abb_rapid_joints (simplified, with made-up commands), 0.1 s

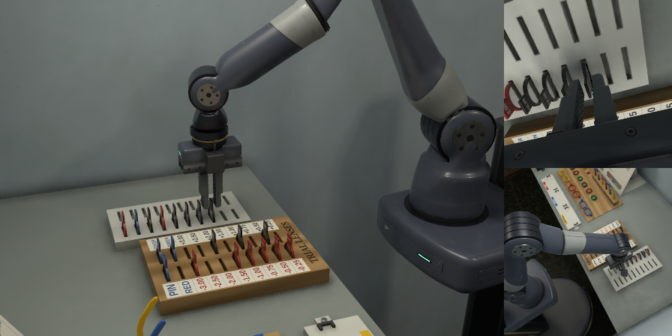R joints 18 39 84 0 56 -103, 507 -149 57, 0 0 -100, -100 9 0, 13. Torso joints 456. Camera 872 857 609, -37 -83 -41, -91 41 0
MoveAbsJ [18.5,39.3,84.4,0.0,56.2,-103.0], v10, fine, tool0;
g_MoveTo 12.9;
Set_torso [456.0];

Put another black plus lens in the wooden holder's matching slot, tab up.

MoveAbsJ [18.4,39.3,84.4,0.0,56.3,-103.0], v10, fine, tool0;
g_MoveTo 0.0;
